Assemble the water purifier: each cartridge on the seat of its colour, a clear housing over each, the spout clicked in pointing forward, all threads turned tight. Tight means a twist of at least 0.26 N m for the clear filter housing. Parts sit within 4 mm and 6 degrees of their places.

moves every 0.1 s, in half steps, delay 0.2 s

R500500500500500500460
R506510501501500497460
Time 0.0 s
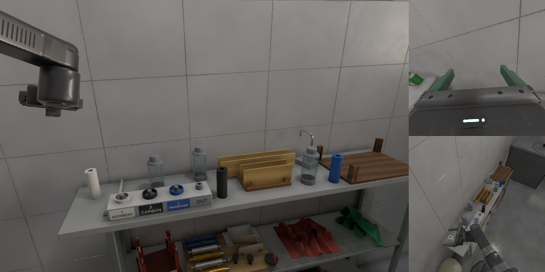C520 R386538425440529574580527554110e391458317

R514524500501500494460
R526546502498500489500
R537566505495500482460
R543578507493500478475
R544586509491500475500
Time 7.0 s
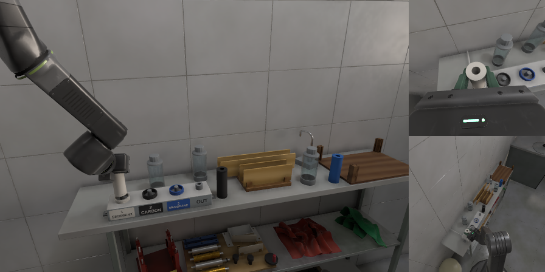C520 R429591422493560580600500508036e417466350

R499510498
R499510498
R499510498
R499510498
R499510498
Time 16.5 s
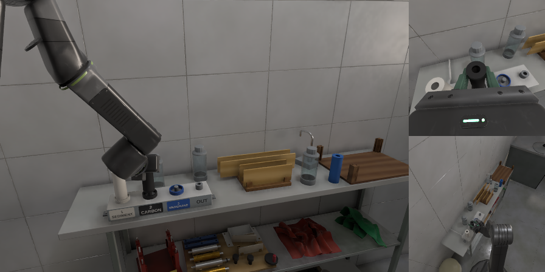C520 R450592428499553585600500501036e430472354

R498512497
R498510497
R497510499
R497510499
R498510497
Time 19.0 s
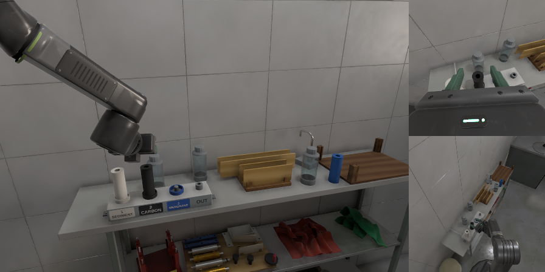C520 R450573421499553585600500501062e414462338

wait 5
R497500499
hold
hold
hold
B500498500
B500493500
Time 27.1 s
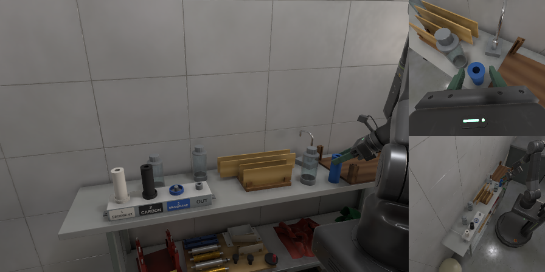C520 R618605459443567548565500576057e632475410

hold
R499500498499500498472
R499500498
hold
hold
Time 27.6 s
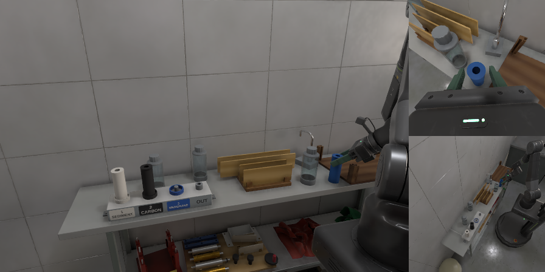C520 R617607460444567548565500576057e633476412

hold
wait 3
R499498498500500500492
R499496498
R499476498
R497450499
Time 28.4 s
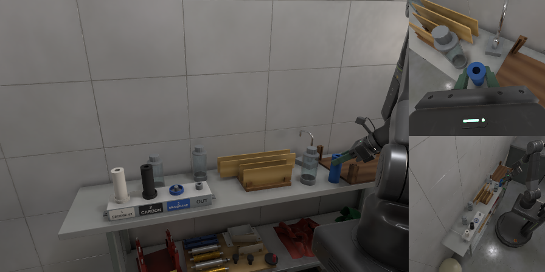C520 R617606459444567548565500576037e632476412

R493422497500496500500
R488404496501494502500
R481398493501492502500
R474400493500490500500
R458404492500488500500
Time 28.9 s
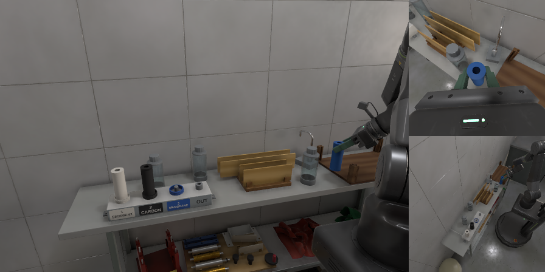C520 R616591459442567547563500578037e623467398

R445412489500486500500
R428428485500486500500
R415444484501486502500
R404464482501486502500
R399484481501486502500
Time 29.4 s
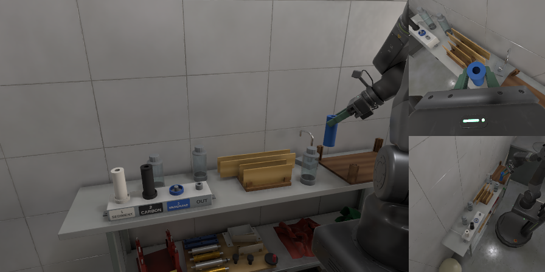C520 R603566456438568540554500584037e608459376

R396500480500486500500
R397512479500484500500
R399518481501484502500
R399522481501486502500
R399522481500486500500
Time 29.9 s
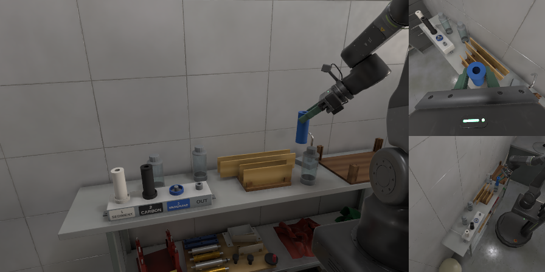C520 R576562451433567531542500591037e602458366

R399522481500486500500
R399522481500486500500
R399522481501486502500
R399522481501486502500
R399522481498486501500
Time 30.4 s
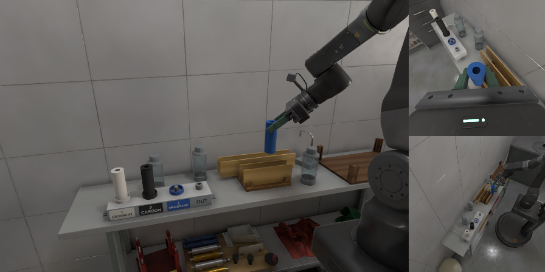C520 R544569444429567521528500596037e597458372

R399522481500486500500
R399522481500486500500
R400522483501486502500
R400522483501486502500
R401522481500486500500
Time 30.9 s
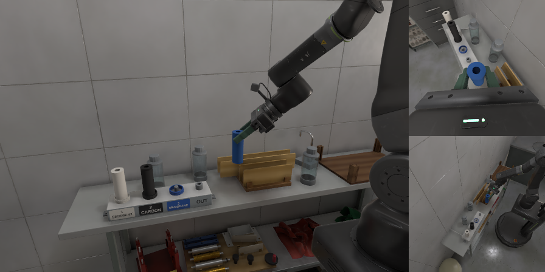C520 R516575438427567511514500599037e585461382

R400524480500486500500
R401524481498486501500
R402526483498488501500
R407528483501492502500
R413528485501494502500
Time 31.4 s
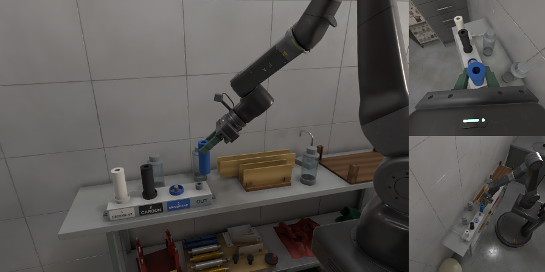C520 R488581433426567500501501600037e568468390

R436526490
R462524494
R483512497
hold
hold
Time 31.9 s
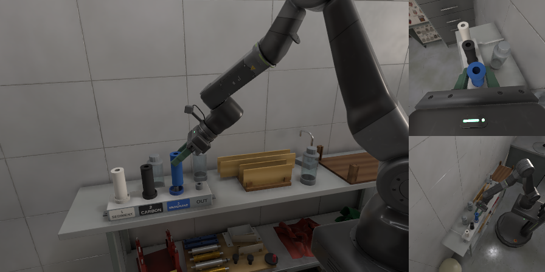C520 R470588430426567498497500600037e556473393

hold
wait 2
R504498499
R507498500
hold
hold
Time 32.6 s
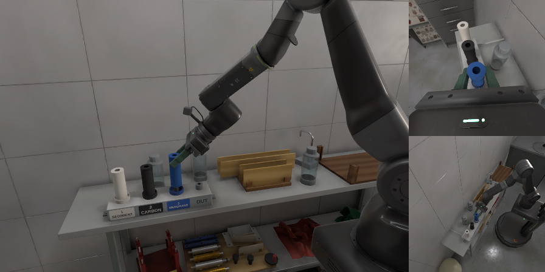C520 R470589430426567498497500600037e556474393

hold
R502500496
R504502495502500499500
R504506495
R502508496
R502510499
R502512499
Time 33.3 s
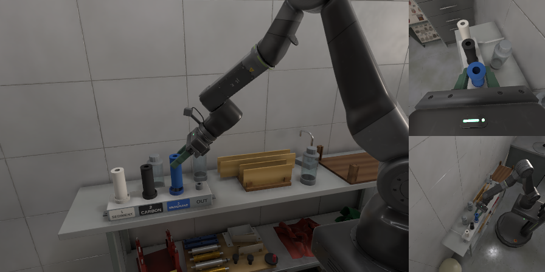C520 R470590429426567498497499600037e555474393

R502518499
R502522499
R500500500
hold
hold
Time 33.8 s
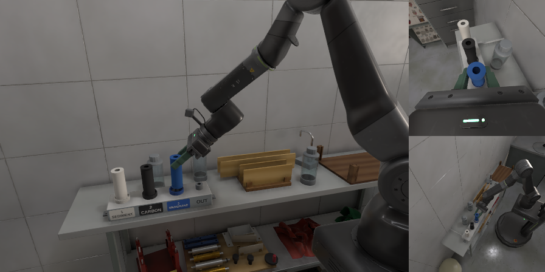C520 R471590429425566498497500600037e555474394

hold
hold
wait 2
R501498497
R499496496499500498500
hold
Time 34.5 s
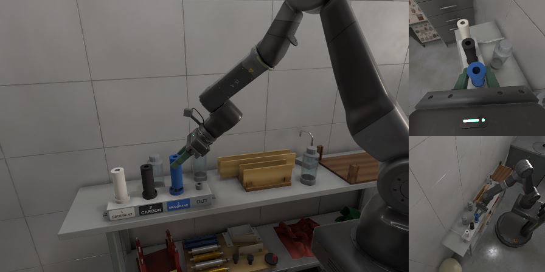C520 R470590429426567498497499600037e555474393

R502500499
R502504499
R502508499
R502514499
R502518499
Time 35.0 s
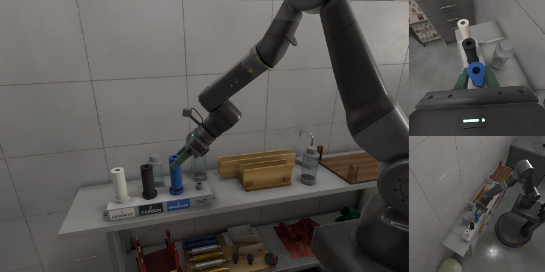C520 R470590429426568498497500600037e555474393

R500500500
hold
hold
hold
hold
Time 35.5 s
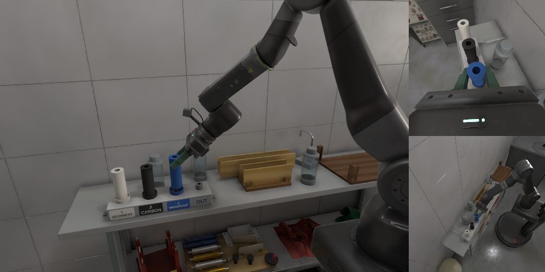C520 R470590429426568498497500600037e555474393

hold
hold
R504496499501500502500
R504494499
R503494498
hold
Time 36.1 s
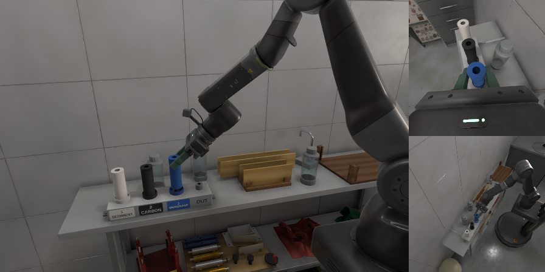C520 R470590429426567498497500600037e555474393

R502502499
R502508499
R502510499
R504512499
R504510499
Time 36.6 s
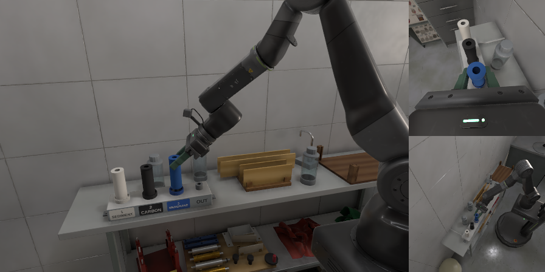C520 R470591429426567498497499600037e555475394

R504508499
R504510499
R504510499
R504510499
R503510498
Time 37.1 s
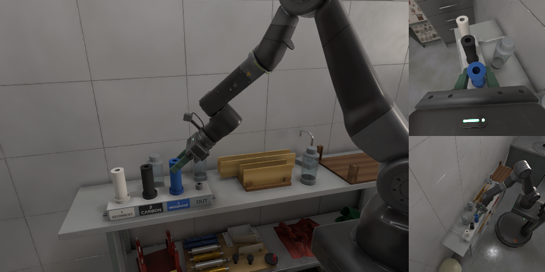C520 R470594429425567498497500600037e553476395

hold
hold
R502498499500500500500
hold
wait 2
R502498499500500500520
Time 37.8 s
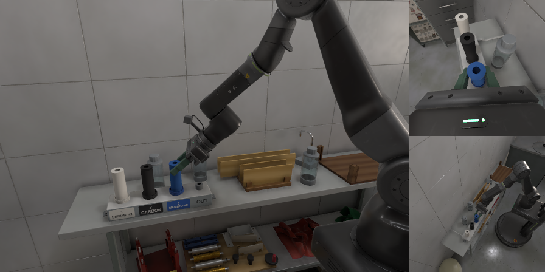C520 R470595429426567498497500600037e552477396

hold
hold
hold
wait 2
R504496499
R512484499
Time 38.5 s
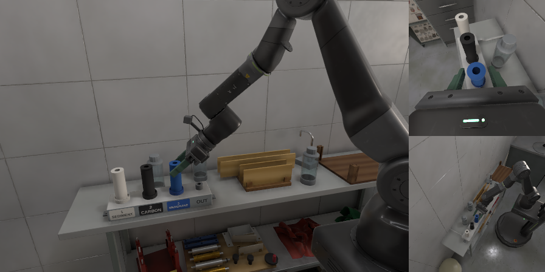C520 R470595429426567498497500600057e552477396

R520468501
R534454518501504502500
R545446539501510504500
R552458564500516507500
R551474581501520509500
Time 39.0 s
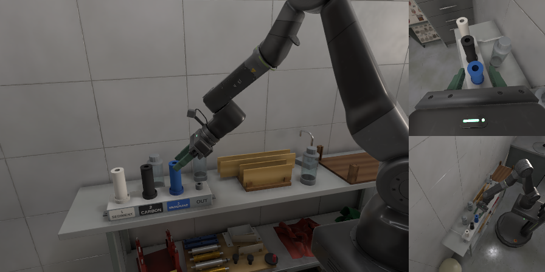C520 R475588432425566500500499600057e561471393

R550486589499520510500
R549492592501520512500
R548500591502518511500
R542504585503518508500
R529510565502512506500
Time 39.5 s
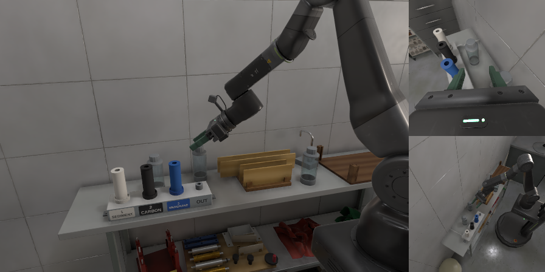C520 R487582453421560513516500599057e568471400

R515516541501506502500
R505512518
R501502504
R502498499501500502500
hold
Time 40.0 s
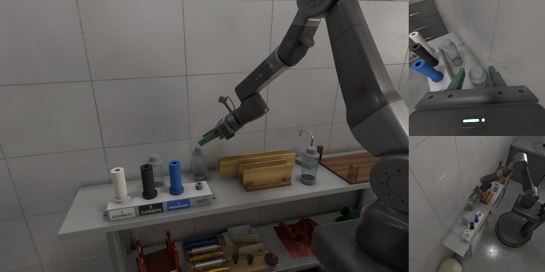C520 R493586469420556521525500597057e569475409

hold
R501498497
hold
R499498496
R499496496
R499496496
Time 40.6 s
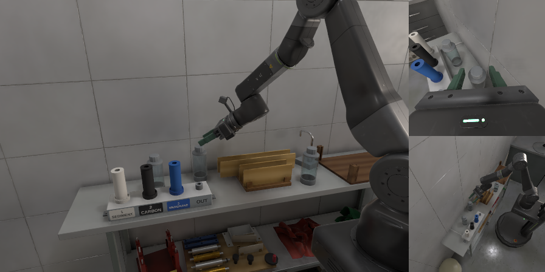C520 R493586469420556521525500597057e569475410

R501498497
hold
hold
R493516500
R485532503
R483536504
